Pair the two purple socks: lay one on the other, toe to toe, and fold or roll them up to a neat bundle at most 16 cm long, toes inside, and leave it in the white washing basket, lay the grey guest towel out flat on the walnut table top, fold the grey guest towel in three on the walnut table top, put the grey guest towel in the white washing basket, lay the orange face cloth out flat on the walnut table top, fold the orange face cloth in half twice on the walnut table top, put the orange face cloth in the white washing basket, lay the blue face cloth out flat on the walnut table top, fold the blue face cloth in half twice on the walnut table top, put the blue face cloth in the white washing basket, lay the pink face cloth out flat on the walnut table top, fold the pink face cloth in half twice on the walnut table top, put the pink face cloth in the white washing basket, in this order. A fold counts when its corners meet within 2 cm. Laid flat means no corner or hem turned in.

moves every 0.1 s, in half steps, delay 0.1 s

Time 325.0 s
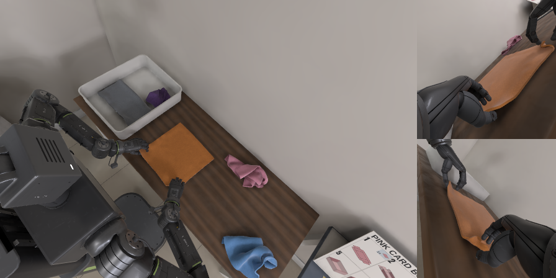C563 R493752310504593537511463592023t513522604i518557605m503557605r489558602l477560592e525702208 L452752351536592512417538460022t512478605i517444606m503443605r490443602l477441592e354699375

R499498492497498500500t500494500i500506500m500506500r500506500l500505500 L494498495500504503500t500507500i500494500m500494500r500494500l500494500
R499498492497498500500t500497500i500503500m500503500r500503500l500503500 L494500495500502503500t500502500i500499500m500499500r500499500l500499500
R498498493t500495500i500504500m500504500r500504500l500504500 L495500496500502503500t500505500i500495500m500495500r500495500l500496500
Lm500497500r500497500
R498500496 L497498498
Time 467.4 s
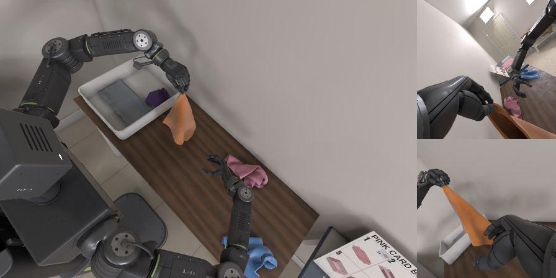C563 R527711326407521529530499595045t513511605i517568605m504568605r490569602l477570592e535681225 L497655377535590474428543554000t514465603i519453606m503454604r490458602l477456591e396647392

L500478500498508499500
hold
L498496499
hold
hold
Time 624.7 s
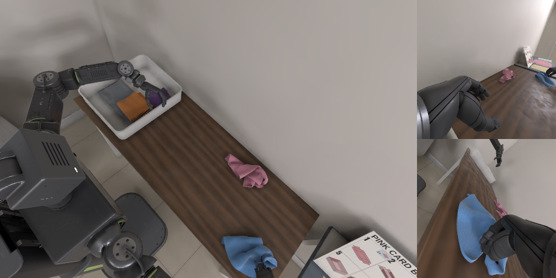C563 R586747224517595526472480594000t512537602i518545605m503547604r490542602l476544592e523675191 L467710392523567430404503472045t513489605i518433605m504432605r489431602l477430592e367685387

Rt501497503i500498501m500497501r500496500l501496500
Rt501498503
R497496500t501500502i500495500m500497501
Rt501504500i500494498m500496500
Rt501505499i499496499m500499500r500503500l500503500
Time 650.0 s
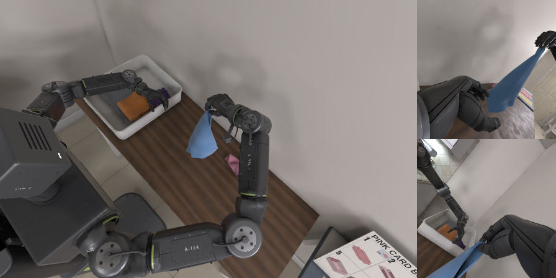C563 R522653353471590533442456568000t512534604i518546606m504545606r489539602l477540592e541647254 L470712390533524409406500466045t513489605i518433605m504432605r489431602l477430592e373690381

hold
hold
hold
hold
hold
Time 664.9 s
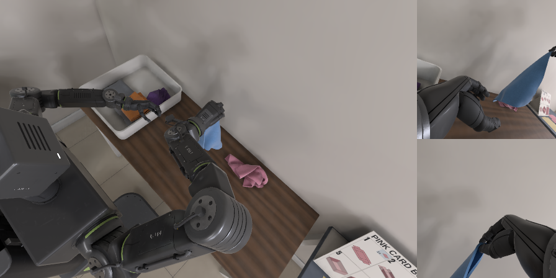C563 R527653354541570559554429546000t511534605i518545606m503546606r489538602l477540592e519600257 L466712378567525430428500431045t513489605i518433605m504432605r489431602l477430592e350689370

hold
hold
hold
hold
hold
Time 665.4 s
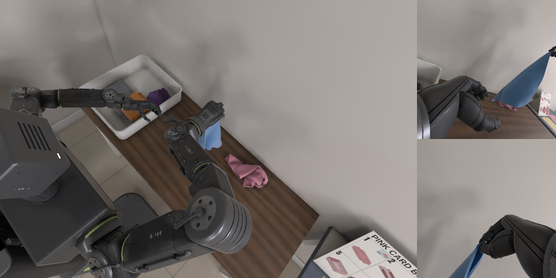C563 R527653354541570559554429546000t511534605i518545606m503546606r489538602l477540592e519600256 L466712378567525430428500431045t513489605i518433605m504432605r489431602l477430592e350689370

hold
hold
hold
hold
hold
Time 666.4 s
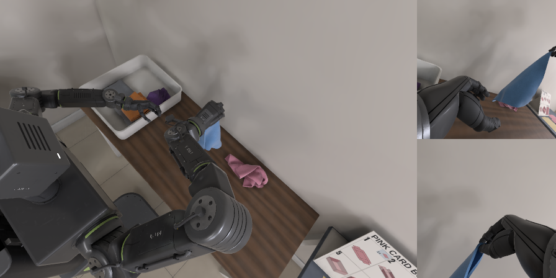C563 R527653354541570559554429546000t511534605i518545606m503546606r489538602l477540592e519600256 L466712378567525430428500431045t513489605i518433605m504432605r489431602l477430592e350689370

hold
hold
hold
hold
hold
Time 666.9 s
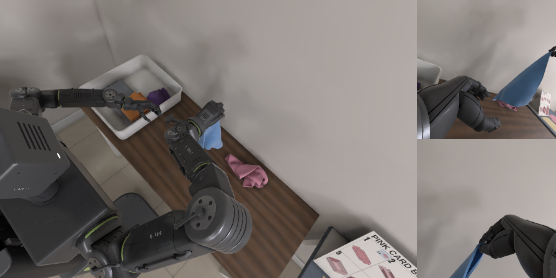C563 R527653354541570559554429546000t511534605i518545606m503546606r489538602l477540592e519600256 L466712378567525430428500431045t513489605i518433605m504432605r489431602l477430592e350689370

hold
hold
hold
hold
hold
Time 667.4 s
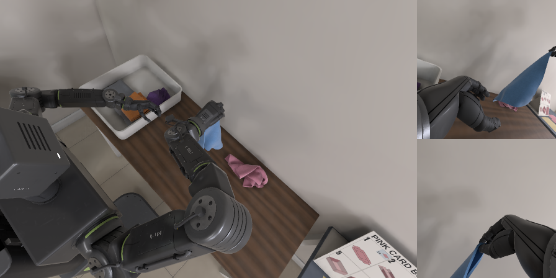C563 R527653354541570559554429546000t511534605i518545606m503546606r489538602l477540592e519600256 L466712378567525430428500431045t513489605i518433605m504432605r489431602l477430592e350689370

hold
hold
hold
hold
hold
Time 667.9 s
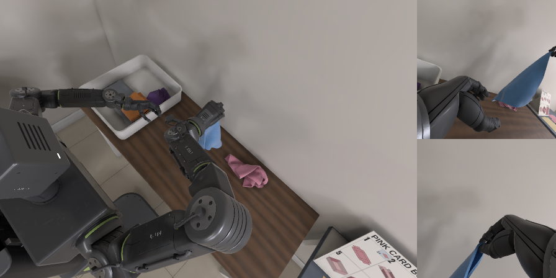C563 R527653354541570559554429546000t511534605i518545606m503546606r489538602l477540592e519600256 L466712378567525430428500431045t513489605i518433605m504432605r489431602l477430592e350689370

hold
hold
hold
hold
hold
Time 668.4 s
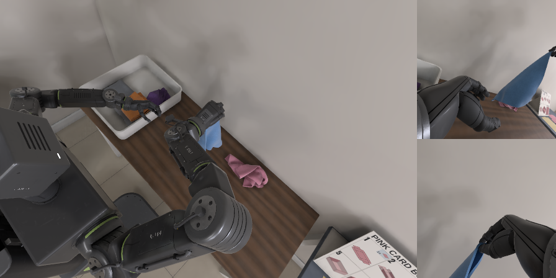C563 R527653354541570559554429546000t511534605i518545606m503546606r489538602l477540592e519600256 L466712378567525430428500431045t513489605i518433605m504432605r489431602l477430592e350689370

hold
hold
hold
hold
hold
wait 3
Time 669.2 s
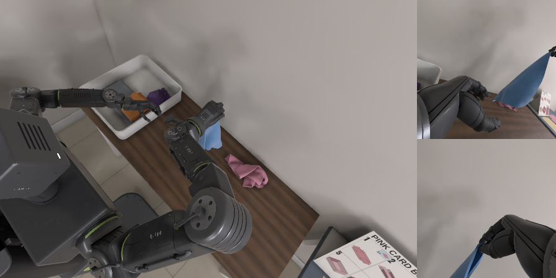C563 R527653354541570559554429546000t511534605i518545606m503546606r489538602l477540592e519600256 L466712378567525430428500431045t513489605i518433605m504432605r489431602l477430592e350689370

hold
hold
hold
hold
hold
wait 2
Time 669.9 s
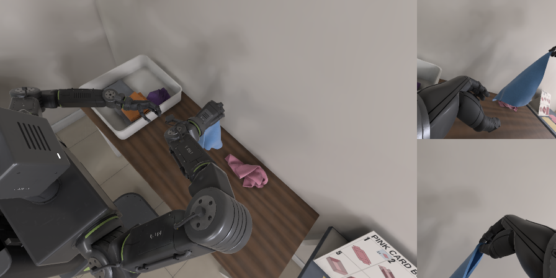C563 R527653354541570559554429546000t511534605i518545606m503546606r489538602l477540592e519600256 L466712378567525430428500431045t513489605i518433605m504432605r489431602l477430592e350689370

hold
R498498499500504503500 L501498496500496500500
R499498502499506504500 L502498491500490500500
R498498503497514510500 L502500484500480500500
R498498506498518513500 L503502480500474500500
R497496508497524518500 L505500476501468498500
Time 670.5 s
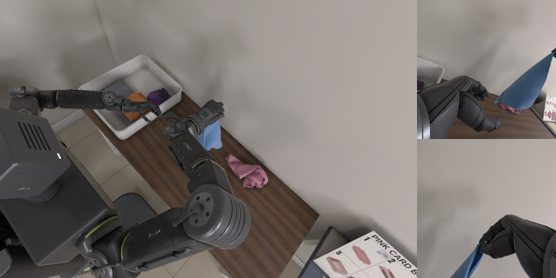C563 R526653355541573554562434542000t511534605i518545606m503546606r489538602l477540592e517599259 L467712376575525439437500422045t513489605i518433605m504432605r489431602l477430592e348687370

R497496508498526519500 L507500475501466498500
R497496508500526520500 L507498475501466498500
R498498509500526520500 L505498474500468500500
R498498509500526520500 L507500475500468500500
R497498508500526520500e474490531 L507500475500468500500
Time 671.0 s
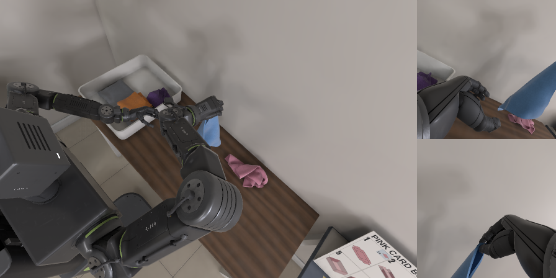C563 R526653358539580545579445529000t511534605i518545606m503546606r489538602l477540592e514599266 L468712372589524461459500409045t513489605i518433605m504432605r489431602l477430592e348684372

R497498508503526520500t503509497i499494498m501496498e464484531 L508502476500468500500
R498496506506526519500t503508497e468488529 L507500475500470500500
R498498506506526519500t503510497m500495498 L507500478500472500500
R498496506506526519500t503508497i500495498m500496498 L510500477500472500500
R500498507507526518500 L511500478500474500500
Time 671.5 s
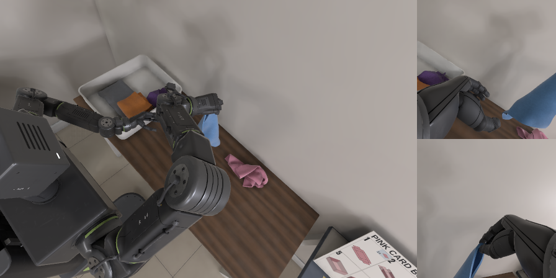C563 R525653360535584540590457510000t510534604i518544606m503545606r489538602l477540592e509597272 L470712368595524482481500402045t513489605i518433605m504432605r489431602l477430592e352692370

R500498507507526518500t503510497i500494498e481500526 L511500478500474500500
R499498504510526517500t503509497i499495498e472492524 L510500480500476500500
R498498503510526517500 L508500479500476500500
R496498505510526517500e473494522 L508500479500476500500
R499498504510526517500e473494522 L510500480500476500500
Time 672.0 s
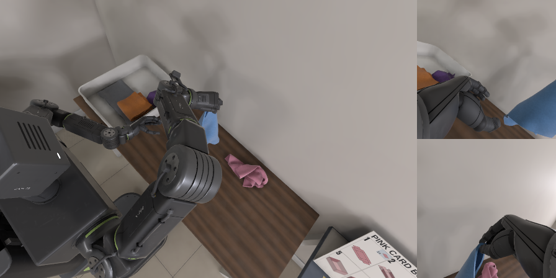C563 R525653362532586539595470489000t510534604i518544606m503546606r489538602l477540592e504597277 L473713365597524500500500400045t513489605i518433605m504432605r489431602l477430592e359704364

R501498506512524517500 L512500481500476500500e537558455
R499498504514526515500 L512500481500476500500e537558448
R499498504514526515500e482502521 L512500481500478500500e535556444
R499498504514526515500e473498519 L512500481500478500500e537550445
R498498503515526514500 L510500483501478498500e535546444
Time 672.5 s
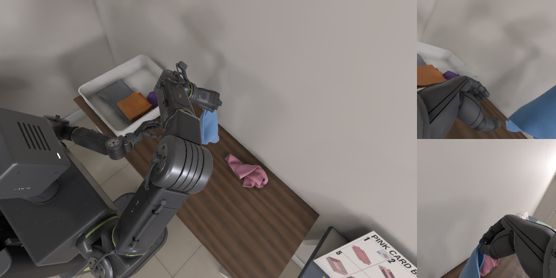C563 R525653363529586542593484467000t510534604i518544606m503546606r489538602l477540592e499596281 L475713362595525517517500402045t513489605i518433605m504432605r489431602l476430592e367716354

R498498503515526514500 L509500484501480498500e536542442
R498498503516526512500e487506518 L510500483500480500500e535538441
R499500504516526512500 L510500483500482500500e536534442
R498498503516526512500t503510497i500494498m500495498 L510502483500482500500e535530444
R498498503517526510500t503509497i500495498 L509500484500482500500e534526445
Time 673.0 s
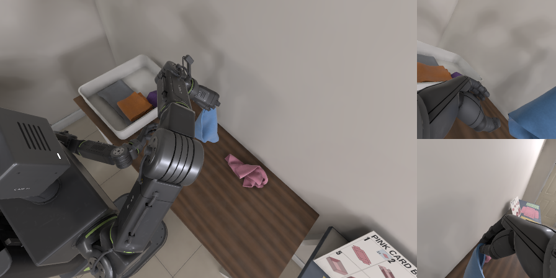C563 R525653365530584546585498448000t510534604i518544606m503546606r489538602l477540592e497597284 L477713359592524531532500405045t513489605i518433605m504432605r489431602l476430592e375724341

R498498503516524509500m500496498 L510500487500484500500e533522447
R499500502516522509500 L510500487500486500500e529518449
R499500502512518507500m501496498 L507500490500488500500e524514455
R499498502509514504500t503508498e491502508 L504500491500492500500e515510464
R498498499 Le508506479
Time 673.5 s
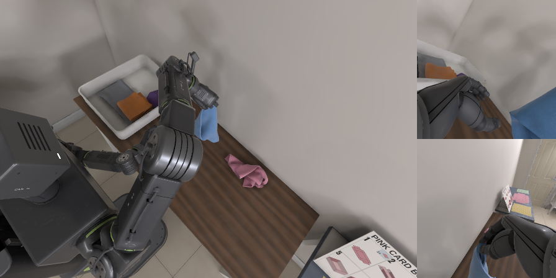C563 R525653366532581549577508437000t510534604i518544605m503546606r489538602l477540592e496599287 L479714358589525539540500408045t513489605i518433605m504432605r489431602l476430592e380728330

hold
hold
hold
hold
hold
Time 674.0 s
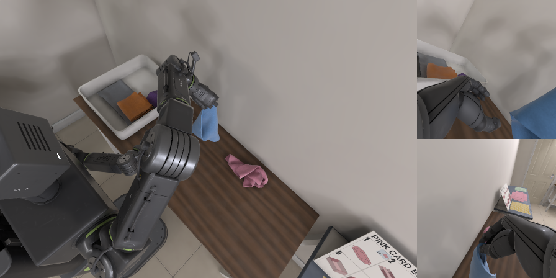C563 R525653366532581549576509436000t510534604i518544605m503546606r489538602l477540592e495598287 L479714357589524539541500409045t513489605i518433605m504432605r489431602l476430592e381728329

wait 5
R500498497499496502500
R500498497495492504500
R502498497488486506500
R502498497484480508500
R505498496480474510500
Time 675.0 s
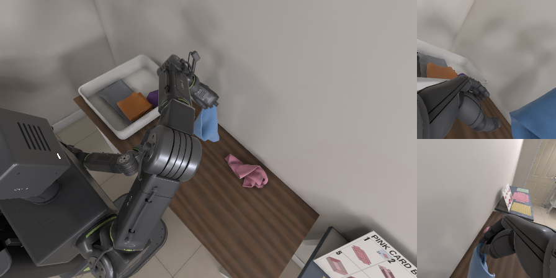C563 R525653366528584547580508440000t510534605i518544605m503546606r489538602l477540592e497599286 L479714357589524539540500409045t513489605i518433605m504432605r489431602l476430592e380728329

R504498498477470510500
R504496498476470509500e512506497
R504496498475472506500
R502496497475472506500e500502503
R501498498475472506500
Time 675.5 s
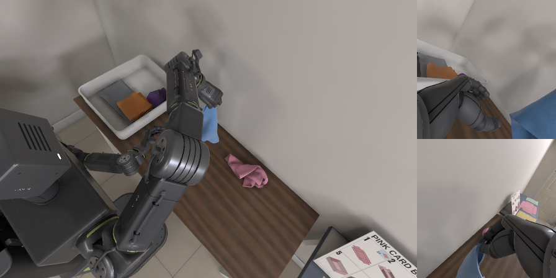C563 R525653366511593534591504459000t510534605i518544605m503546606r489538602l477540592e500600285 L479714357589524539540500409045t513489605i518433605m504432605r489431602l477430592e380729329

R501498498475472503500e497502508
R501498498475472503500e493504510
R501498498476472502500
R501498498474472501500e489504512
R503498500476472499500
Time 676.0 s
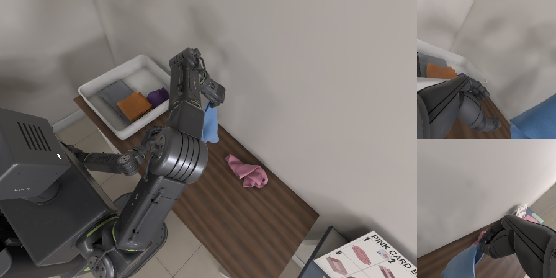C563 R526653365503599516598500480000t510534605i518544605m503546606r489538602l477540592e499601287 L479714357589525539540500409045t513489605i518433605m504432605r489431602l476430592e380729329

R503498500474472498500e484502515
R501498498474474498500
R501498498475474496500e481502516
R498498499476474495500
R498498499475474493500e482504514
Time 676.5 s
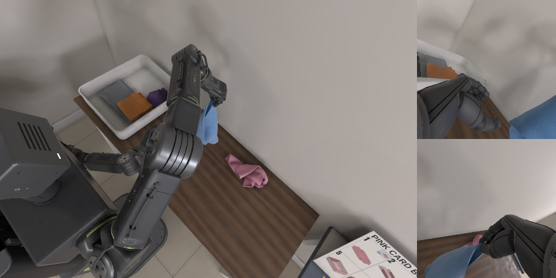C563 R526653365504600497600496501000t511534605i518544605m503546606r489538602l477540592e495601290 L479714357589524539541500409045t513489605i518433605m504432605r489431602l477430592e380728329

R498498499475474493500
R500500497476474492500
R500500497477474490500e487504510
R500500497476474489500
R498498499476474489500
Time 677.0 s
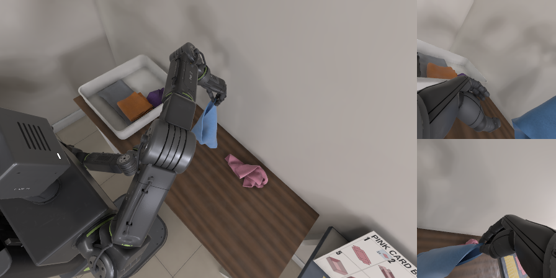C563 R527653365512598481598492520000t511534605i518544605m503546606r489538602l477540592e492602292 L479714357589525539540500409045t513489605i518433605m504432605r489431602l476430592e381729329

R498498499477476487500
R500500497478476486500
R498500496480476487500
R498500496481476486500e502502501
R498500496482478487500
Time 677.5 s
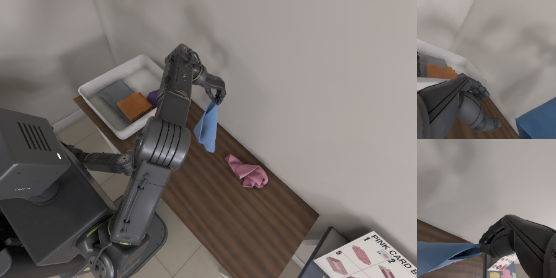C563 R527653364526591468591488540000t511535604i518544605m503546606r489538602l477540592e491602293 L479714357589524539540500409045t513489605i518433605m504432605r489431602l476430592e381729329

R498500496486482489500
R500500497489488492500
hold
hold
hold
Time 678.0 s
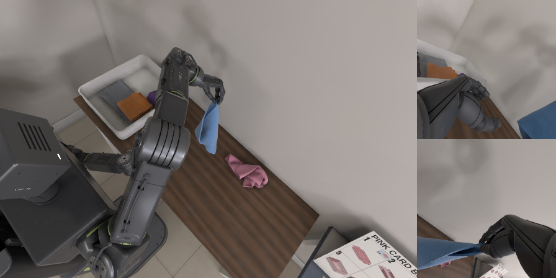C563 R527653364536586463585486551000t511535604i518544606m503546606r489538602l477540592e491602293 L479714357589524539540500409045t513489605i518433605m504432605r489431602l476430592e381729329

hold
hold
hold
hold
hold
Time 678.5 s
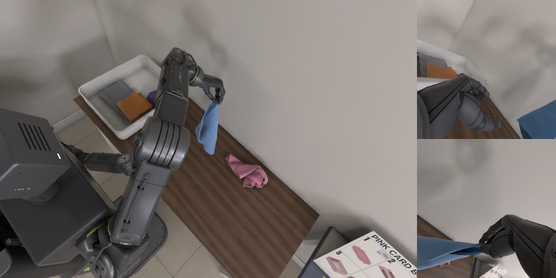C563 R527653364536586463585486551000t511535604i518544606m503546606r489538602l477540592e491602293 L479714357589524539540500409045t513489605i518433605m504432605r489431602l476430592e381729329

hold
hold
hold
hold
R496494495501498496500e508498496 L500496497e502500491
R495490494503496492500e508494493 L498492496e502502481
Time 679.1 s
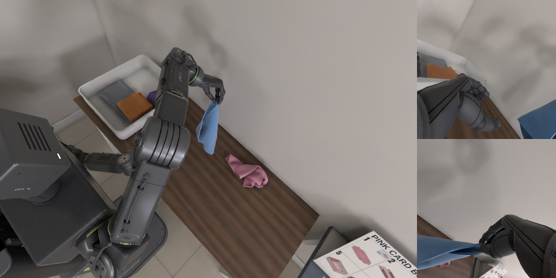C563 R527653364537586464585485551000t511535604i518544606m503546606r489538602l477540592e491602293 L479713358589525539541500409045t513489605i518433605m504432605r489431602l476430592e381729329

R493486490504494485500e504488485 L496486495e501502476
R491480486506492479500e499482482 L493480492e502504474
R489474482508490473500e494478478 L493476492e503504472
R487472480509490472500e490476477 L492476491e505504471
R486472482510490470500e486476479 L493474490e505502471
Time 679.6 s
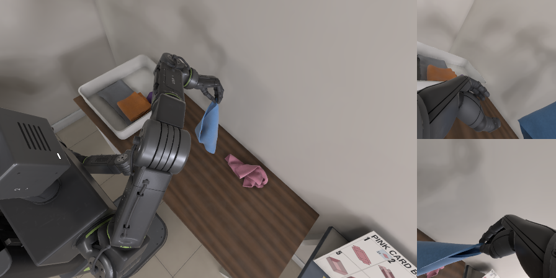C563 R526648362552580470578470555000t511535604i518544606m503546606r489538602l477540592e490597288 L478710356589525539540500409045t513489605i518433605m504432605r489431602l476430592e381729323

R488474483512492471500e482476481 L493474490e506502472
R488474483512492471500 L493474492e506502472
R488472483513492472500 L493474492e507502470
R488472483513492472500 L493474492e507502470
R489474482513492472500 L492474491e507500470
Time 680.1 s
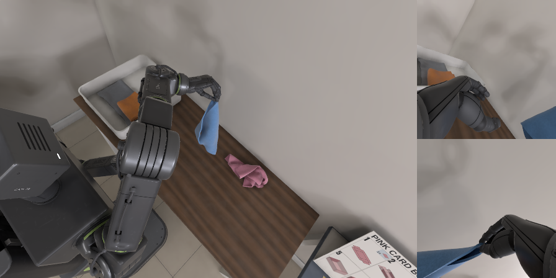C563 R524642359570569482565448556000t511535604i518544605m503546606r489538602l477540592e485592284 L477704355589525539540500409045t513489605i518433605m504432605r489431602l477430592e382730316

R489474482513492472500 L493474490e509500469
R489474482515494474500e463482489 L492474491e509500469
R490474483517494475500e456484492 L493474492e511500468
R489476484515494476500e456488495 L493476492e510498470
R491480488512496481500e465492496 L495480494
